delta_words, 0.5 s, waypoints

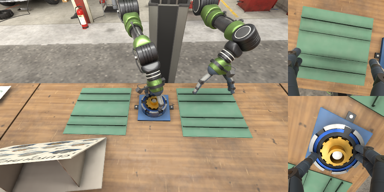R 28 529 390, -1 100 1, -46 -1 89, 85, tips 0 -51 146, 12 51 146, -12 51 146. L 299 482 403, 0 94 -34, -100 -1 -2, 126, tips 0 84 140, 12 -83 141, -12 -83 141. Base. Camera 588, -3 78 62, 100 4 0

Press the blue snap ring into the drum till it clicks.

R left 1 down 19 away 2 tipaway 0 close 1t500500500i500499500m500498501 L right 0 tipaway 0t500500500i500500499m500499500 B500500500
